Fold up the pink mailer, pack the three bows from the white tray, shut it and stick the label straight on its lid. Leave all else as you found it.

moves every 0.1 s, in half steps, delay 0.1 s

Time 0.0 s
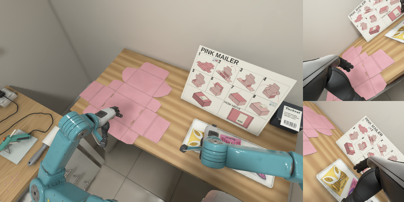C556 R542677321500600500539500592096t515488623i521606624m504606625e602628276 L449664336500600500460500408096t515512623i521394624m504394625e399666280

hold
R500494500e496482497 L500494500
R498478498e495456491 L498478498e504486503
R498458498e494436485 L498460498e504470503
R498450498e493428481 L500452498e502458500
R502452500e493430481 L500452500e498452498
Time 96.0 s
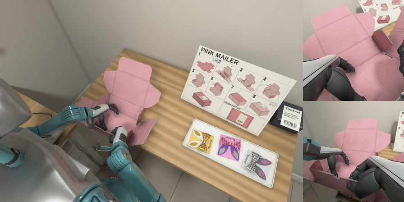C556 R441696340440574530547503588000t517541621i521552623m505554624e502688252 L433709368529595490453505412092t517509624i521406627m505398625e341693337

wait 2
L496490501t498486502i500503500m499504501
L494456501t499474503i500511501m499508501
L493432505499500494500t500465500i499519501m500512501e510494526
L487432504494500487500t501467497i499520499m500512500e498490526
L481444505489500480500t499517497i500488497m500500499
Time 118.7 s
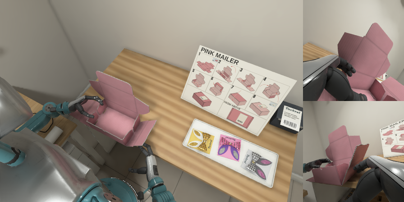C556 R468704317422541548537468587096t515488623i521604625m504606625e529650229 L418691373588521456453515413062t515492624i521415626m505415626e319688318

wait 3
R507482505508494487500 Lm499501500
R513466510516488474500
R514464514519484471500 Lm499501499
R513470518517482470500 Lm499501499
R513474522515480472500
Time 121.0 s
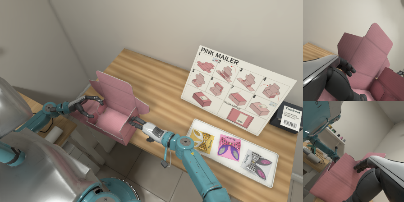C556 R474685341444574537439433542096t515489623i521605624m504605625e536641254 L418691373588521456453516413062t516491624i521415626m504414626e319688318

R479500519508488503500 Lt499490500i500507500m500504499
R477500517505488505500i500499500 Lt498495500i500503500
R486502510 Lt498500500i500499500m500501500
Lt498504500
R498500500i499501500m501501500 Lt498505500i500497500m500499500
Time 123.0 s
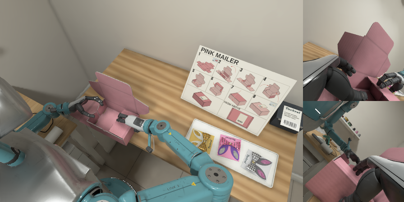C556 R458697353459586530422450538076t515504624i521597625m504593625e533638279 L418692373588521456453515413057t518487625i521416626m505415625e319688317

R499512508492502485500t500506500i500494500m500496500
R501512508492502485500t500506500
R503512507492502485500 L500506500
R503512507491502482500t499506500i500496500m500496500
R503512507491502482500t499505500i500495500m500496500
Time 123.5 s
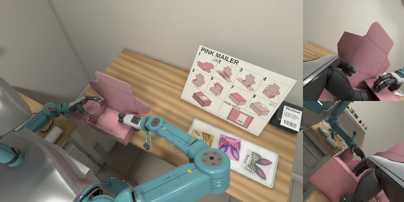C556 R459700354472593524417465542066t516509624i521591625m505589625e531627288 L418692373588521456453515413057t519488625i521416626m505415625e319688317

R505512509489502480500t499505500i500495500m500495500
R507512509489502480500t500505500i500495500
R507512507489502480500t500505500i500495500m500496500
R505510505491502482500t500504500i500495500m500496500
R505510505491502482500t500504500i499495500m500496500
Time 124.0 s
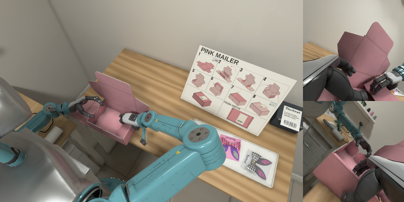C556 R461703356489598515413483546055t515515624i522585625m505584625e524613300 L418692373588521456453515413057t519488625i521416626m505415625e319688317

R506508503492502485500t500504499i499495500m499496500
R506508503494502487500t500504499i500495500m499496500
R506508501493500491500t500504500i500495500m500496500
R506506501495500493500t500503500i500495500m500496500
R506506499t500503500m500496500
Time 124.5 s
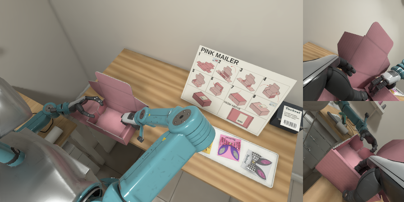C556 R462705356500600510412496547045t516520624i521580625m504580625e517606306 L418692373588521456453515413057t519488625i521416626m505415625e319688317

R504506499502500500500t500503500i500496500m500496500
R504506499503500507500t500503500i500496500m500496500
R507506497505500509500t500503500i500496500m500496500
R507506497506498511500t500503500i500496500m500496500
R507504497506498511500t500504499i500495499m500496499
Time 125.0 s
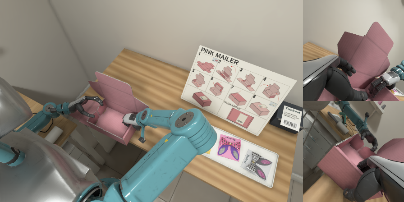C556 R463706356498599511412493547037t516524624i521576625m504576625e520609304 L418692373588521456453515413057t519488625i521416626m505415625e319688317

R507504497506498513500t500505499i500494499m500495499
R507502497506500513500t500506499i500494499m500495499
R509500497506500513500t500505499i499494499m500495499
R509498497508498513500t500506499i499494499m500495499
R507498497508498511500t500507498i499493499m500495499
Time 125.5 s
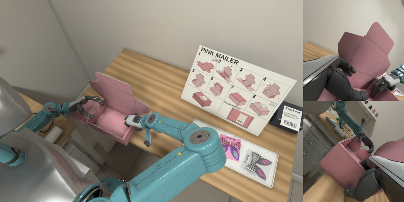C556 R464707355485598517413479545026t516530623i521571625m504571625e529623293 L418692373587521456453515413058t519488625i521416626m505415625e319688317

R504498499506500511500t500507498i500492499m500494499
R504496499506500513500t501508498i500492498m500494499
R504496499506500513500t501509498i500491498m500493499
R504496499506500511500t501510498i500490498m500493498
R504496501506498511500t501511497i500489497m500492497
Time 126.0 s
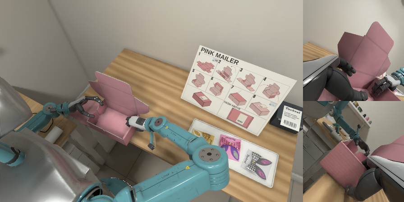C556 R465706354475594522416468543023t516532623i521570625m504570626e532631285 L418692373587521456453515413058t519488625i521416626m505415625e319688317

R504494501506498511500t501513496i499488497m500491497
R502494500506500511500t501514496i499487497
R502496500
Rt501516495i500488497m500492497
hold
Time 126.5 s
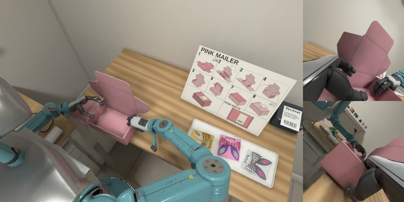C556 R465705354469592526418461541020t516533623i521567625m504567625e533636281 L418692373587521456453515413058t519488625i521416626m505415625e319688317

R500498500t502518494i500488496m500492497
Rt502519493
Rt502520493i499487496m501492497
hold
R498498502500498498500t501509497i500494498m500496498
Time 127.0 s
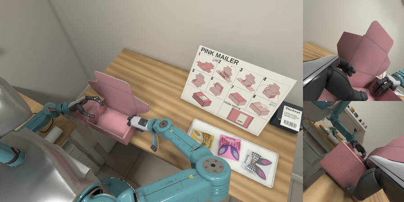C556 R466705355469592526418461542018t516533623i521566625m504566625e533636281 L418692373587521456453515413058t519488625i521416626m505415625e319688317

R493500503495500493500t500499500i500501500m499500500
R491500503492502489500i500502500m499502500
R491500503492502485500t500501500i500501500m500501500
R489502502491500482500t500502499m500501500
R489502504487500478500t501501499i500501500m500501500
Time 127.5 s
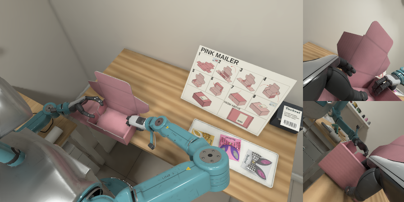C556 R465705355479596521415472544024t515529624i521568625m504568625e530625290 L418692372587521456453515413058t519488625i521416626m505415625e319688317

R487500504486502475500t501502499m500502500
R487500506484504473500t501501500i500503501m501500500
R491500505487502478500t500499501m501495500
R498502502494502485500
R500504498499500496500t501510498i500495499m500498499
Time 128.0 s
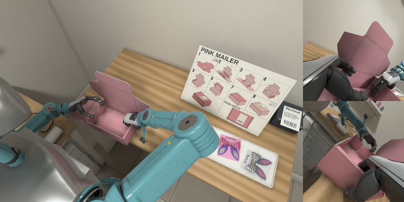C556 R463706356499600510412495547031t515523625i521571626m504567626e518607305 L418692373588521456453515413058t519488625i521416626m505415625e319688317

R504506499501500504500t502525493i499486496m500497498
R507506497504498511500t504536486i499478493m500493496
R505504497506498513500t504534486i499481493m500491496
R504502499506498511500i499480493m500489496
R504500499506500511500t503527488m500490497
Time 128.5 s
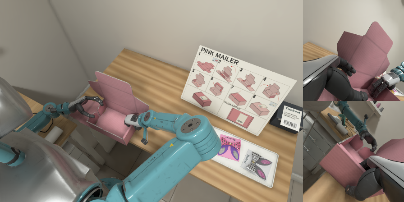C556 R464707355493599513412488546012t516536622i521562623m504563623e524615299 L418692372587521456453515413059t519489625i521416626m505415625e319688317

R502498498508500513500t503522490i499485494m500493498
R504500499508498513500i500483494m501492498
R506500499506498513500t503522490i500482493m501491497
R506498499506500513500t503523490i500481492m501490496
R505496497506500511500i498480491m500489495
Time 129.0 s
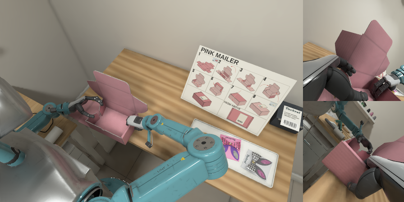C556 R465707355482597518414476545004t516540621i522558624m505560624e530626290 L418692373588521456453515413059t519489625i521416626m505415625e319688317

R505494497508498511500
R502492498508498513500t503526488i500482492m500490496
R504492501508498515500
R502492500508498515500
R500490498510498516500i499485493
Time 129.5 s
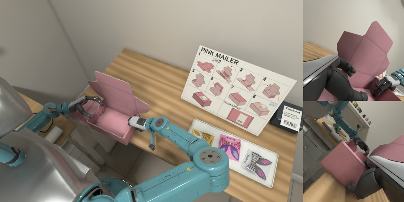C556 R466706355475594523416467543005t515537623i522556623m505557624e532632285 L418692372587521456453515413059t518489625i521416626m506415625e319688317

R498490498510498516500
hold
Rt504531485i499487495m500494496
hold
hold
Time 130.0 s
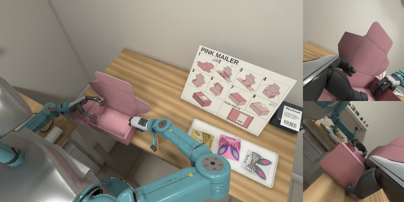C556 R466706355472593525417463542006t514535623i520555623m504556623e533634282 L418692372587521456453515413059t518490625i521416626m506415625e319688317

R494494497509500493500t504529487i500489495 L500504502
R492496497515502480500t503524490i501492497m500496497 L501502504
R490498496519504473500t502519493i501495499m500497498
R490502496519506471500t501516495i501496499
R492502497517506468500t501513496i500496499 L500502500
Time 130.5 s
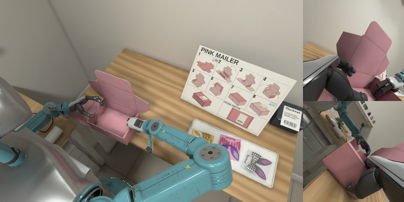C556 R466705355489594533413475542005t515537623i521557624m504558624e532625287 L418692373587521456453515413059t517490625i521416626m505415625e319688318

R495504495516506466500t501511496i500496498 L500502500
R498506498520506467500t500510496i500497499m500496497e459450554
R501506496523506469500t500509497e474484534
R501508496527504474500m500495497e493516515
R501508496528502478500e506538501
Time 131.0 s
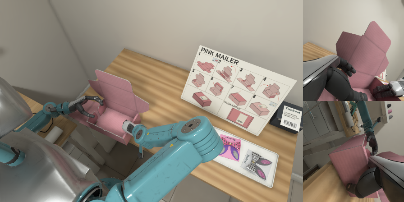C556 R465706354519584551411493544006t516538623i522558624m504559624e523612301 L418692373587521456453515413060t517490625i521416626m505415625e319688318

R500506498525500484500t499508498e512550490
R500506498522500487500e515552484
R502512498518500491500m501495498 Lt499501500
R503518496513500492500e508546489
Rt500510496i499495498m500497500
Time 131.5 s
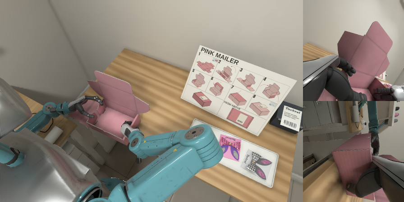C556 R465706354526574562411494544006t517537624i522558624m504558623e526621298 L418691373588521456453516413060t515491625i521416626m506416625e319688317

R503518496509498493500i499495499
hold
hold
R502522498
R502526498e508542489
hold
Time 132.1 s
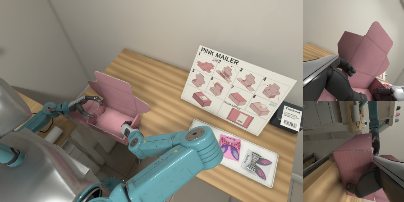C556 R465706354526574561411495545006t517537623i521557624m504558624e526621298 L418691373588521456453516413060t516491625i521416626m506416625e319688317

hold
hold
R502520498t500505498i500498499m500499499
R502516498t500501500i500501500m500500501e506538489
R500512500t500499500m500501500e508538485
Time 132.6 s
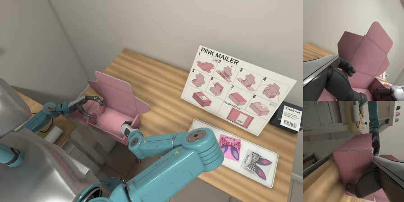C556 R465706355526575561411495545007t517536624i521557624m504558624e527623297 L418691373587521456453516413060t516491625i521416626m506416625e319688318

R498510500t500499500i500502500m500502500e506534489
R498506500t499498500i500502500m500503500e506528491
R496502499t499498500i500503500m500504500e506524491
R494496497505498497500t499491500i500509501m500509501e503514492
R495484495500498500500t498495500i500504501m500503500e501500492
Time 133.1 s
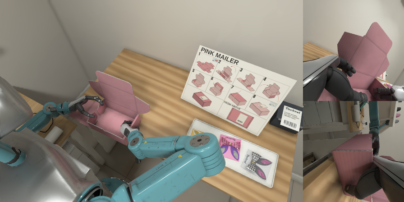C556 R465705355527573563410496544016t517531624i521561625m504563625e528626295 L418692373587521456453515413059t517490625i521416626m505416625e319688318

R493460493489500504500t499491500i500508501m500507500e506468489
R493438491476500508500t499490500i500511500m500510500e507436485
R492428489470498511500t500485500i500516500m500515500e495404491
R492428489466500513500t500483500i500518500m500518500e480384499
R493438493468506513500t500483500i500517500m500516500e467384503
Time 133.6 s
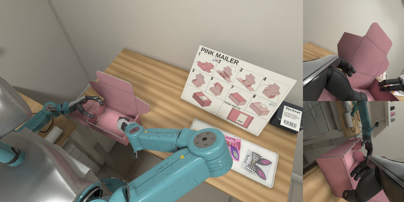C556 R463692352521584549410497543045t515517624i521577625m504577625e529613292 L418692373587521456453515413059t517490625i521416626m505416625e319688318

R492450499471512516500i500511500e465408504
R492470501479520517500e480450501
R491480505487526516500e498490498
R489494502493532517500e512524498
R489498504495534517500e514538500
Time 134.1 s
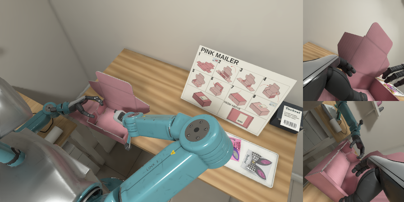C556 R460683351514595528421493561073t515503624i521590626m504590625e524597292 L418692373587521456453515413059t517490625i521416626m505416625e319688318

R489500504495534517500
R489500504495534517500
R489500504497534516500
R489500502497534516500
R489498502497534518500
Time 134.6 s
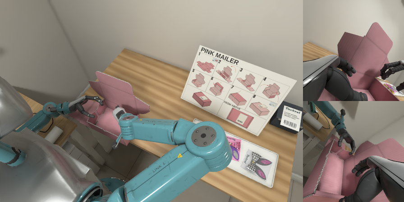C556 R457683351507597522443486581073t515503624i521590626m504590625e526605293 L418692373587521456453515413059t517490625i521416626m505416625e319688318

R489498504497534518500
R489500504495534517500
R487500504495532517500e491524517
R487500504495532515500e491520519
R489498502497534516500e493522517
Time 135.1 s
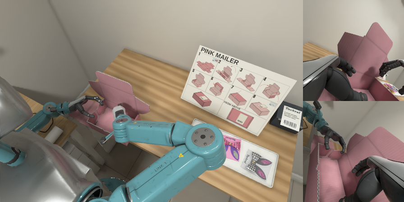C556 R453682352496599517476483596073t515503624i521590626m504590625e526614297 L418692373587521456453515413059t517490625i521416626m505416625e319688318

R489500502497534518500e489524518
R489500502495532515500
R493500503496520510500
hold
hold
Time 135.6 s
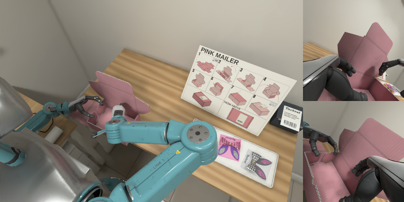C556 R451682353489598516500484599073t515503624i521590626m504590625e524618300 L418692373587521456453515413059t517490625i521416626m505416625e319688318

hold
R500500500
R498506502500506502500
R495520507499518508500
R490532511497530516500
R490536513495534517500
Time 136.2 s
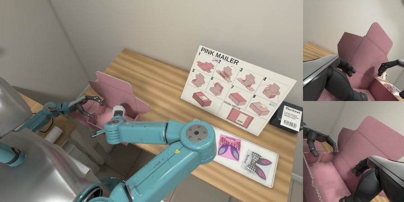C556 R450684353488598516506485599073t515503624i521590626m504590625e523621301 L418692373587521456453515413059t517490625i521416626m505416625e319688318

R488536512495534517500 L500498500i500499500m499499501
R488536512497534516500e476544522 L498484502t498503500i500497500m499497501
R488544510497532516500e477544519 L494472501498500500500t499506500i500495500m499495501
R489558508496524512500 L484468501491502503500t500506500i500495500m500495500
R489568506497516508500 L471476501485502506500
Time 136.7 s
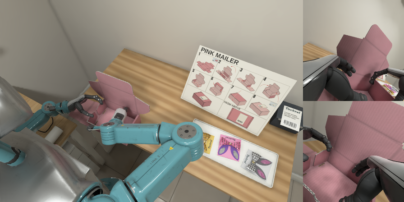C556 R447695357477596518540493591073t515503624i521590626m504590625e516637308 L417688373587520456453513413067t515494625i521412626m504412626e316686320

R491568507499508504500 L457486503478504509500t500502499
R493558503e486536500 L449490502474506512500
R498540500e492520501 L447492502469506513500
R500524500 L447492502469506513500
R500524498 L447494502470506511500
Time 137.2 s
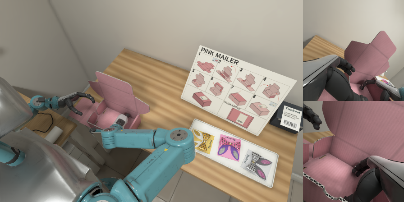C556 R445708358475595519545494589073t515502624i521590626m504590625e514644308 L406684373584519449449492414072t515497624i521410626m504410626e306677323

R500528498 L447494504472506512500
Rt499501501m500501501 L447494504471506514500
L455496503474506512500
Rt499502501m500502501 L477498502
hold
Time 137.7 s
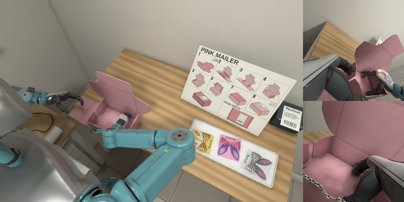C556 R445708358474595518544495589074t516502624i521590626m504590625e514644307 L392682373579514440448464423072t515497624i521410626m504410626e297666326

Rt498502501 L499500504
hold
R498528498t498502500 L496502499494496501500t500504501i500496500m500496500
Rt498500500m500502501 L486504488481490503500t500510501i500490500m500490500
Rt499503500i500498500m500500501 L477508480473484504500t500514499i500489500m500485500
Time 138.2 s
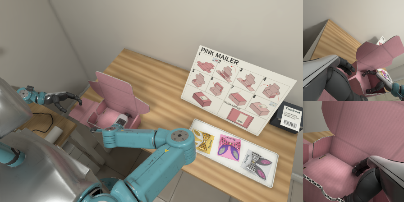C556 R445708358474595517545496589073t516502625i521590626m504590625e514644308 L390682373580512441449460424076t515499625i521408626m504408626e295665324

Rt499509500i500494500m500498500 L473508477469480505500t500511498i500492499
L471508477467480505500i500494498
Rt499507500i500498500 L471508477467480505500
Ri500501500m500499501 L473508477467480505500
Rt499505501i500503500 L473508477466482507500
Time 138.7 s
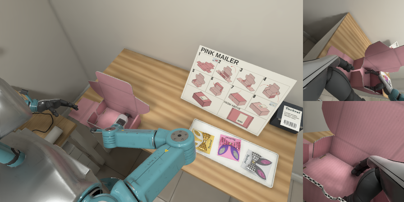C556 R445708358474595517544496589071t516502624i521586626m504590624e514644308 L383684366589500455465437431096t515512623i521399626m504394626e290658310

Rt499504501m500499501 L473508477466482507500e486462463
Rt499503501i500502500 L473508477467480505500e493472454
Ri500502500m500500501 L475510478467480503500e507494444
Rt499503500 L481514481467480503500e518512442
Rt499502500 L489516482467482503500e522520449
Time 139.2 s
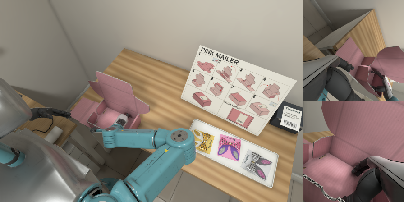C556 R445708358474595517545496589072t516502624i521589626m504590625e514644307 L377686361596494471479418447096t515512623i521399626m504394626e289653300

L494520485465482502500e525524457
L500524490465480500500e524522463
L507528493467480501500e516514478
L511530496467480501500
L514534502468480499500
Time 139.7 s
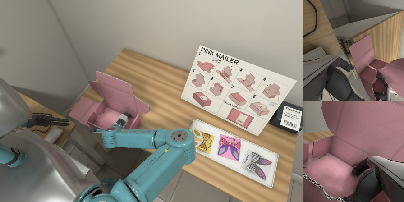C556 R445708358474595518545495589073t516502624i521589626m505590625e514644308 L376692358599489494488404474096t515512623i521399626m504394626e295658289

L517536505470478499500
L523536510474480500500
Ri500501500 L528530515478482500500
L533522520484486501500
L539514523491492503500
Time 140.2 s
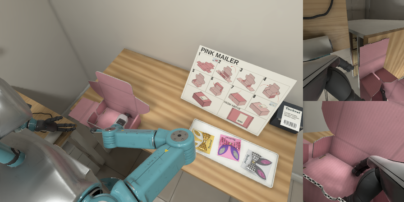C556 R445708358474595518545495589073t516502624i521590626m505590625e514644308 L382700361598489515490401496096t515512623i521399626m504394626e296662293

L541506525497496504500
L533498520506500503500
L517486509520504503500
L505482497530508503500i500495498
L499486492534512503500i500494498
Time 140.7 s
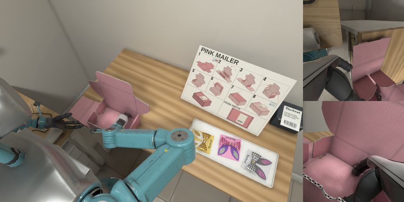C556 R445708358475595518545495589073t516502624i521590626m505590625e514644308 L390699364599491514492401489096t515512623i521398625m504394626e297665297

L500490490536512504500i501494498
L498494489538512504500i501495498
L497496491538512504500
L499498494536512506500
L499498492536512506500i501499500
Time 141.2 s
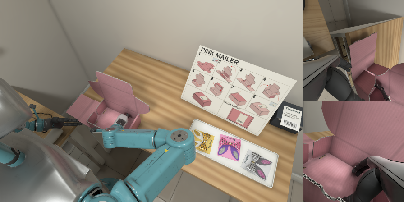C556 R445708358474595518545495589073t516502624i521590626m505590625e514644308 L390697361600491501493408460096t515512623i521393623m504394626e297664293

L499498492538512506500
L499498494538512506500i502499500
L499500496536512504500
L499500496536512504500i502502501
L499500496536512506500i501503501
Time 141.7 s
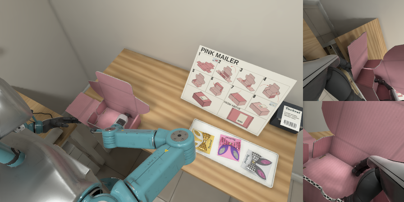C556 R445708358474595518545495589073t516502624i521590626m505590625e514644308 L389697358599499487490428431096t515512623i521392623m504394626e298663289

L498500498532510505500i501503501
L498500500518506503500
L500500502i501503501
hold
hold
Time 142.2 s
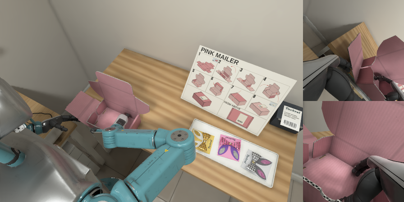C556 R445708358474595518545495589073t516502624i521590626m505590625e514644308 L389697357598505482488441420096t515512623i521393624m504394626e300664287

L500500500516506501500i501503501
L498500500530512503500
L498500500536514504500
L498500502536512504500
L498500502536512504500
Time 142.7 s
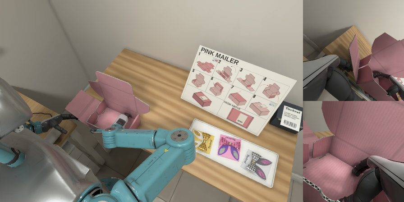C556 R445708358474595518545495589073t516502624i521590626m505590625e514644308 L388697356596512475482461410096t515512623i521395624m504394626e303667284

L497500504536514504500
L499500506538514504500
L499500506538514504500
L499498506536514502500
L498498510536516502500
